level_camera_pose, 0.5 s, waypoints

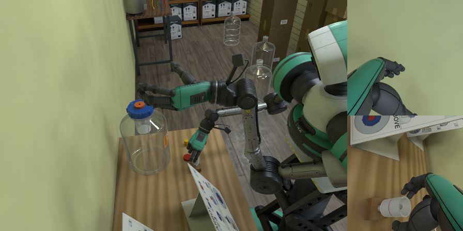R 43 977 905, -28 95 12, -42 -1 -91, 53, tips 15 13 124, 24 81 126, 6 81 125, -10 40 66, -21 39 59. L -61 331 583, -72 -16 67, 69 -13 71, 96, tips 15 12 123, 21 -106 124, 4 -106 125, -13 -107 122, -28 -104 102. Base. Camera 1763, -4 62 78, 100 7 0
R511744476472595512458499409053t500500500i500500500m500500500r500500500l500500500 L485583396428484567569487571096t500500500i500500500m500500500r500500500l500500500 B500500500

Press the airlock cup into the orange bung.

R511747476472595512458499409047t500503500i500497500m500497500l500500501 L485583396428484568570487571096
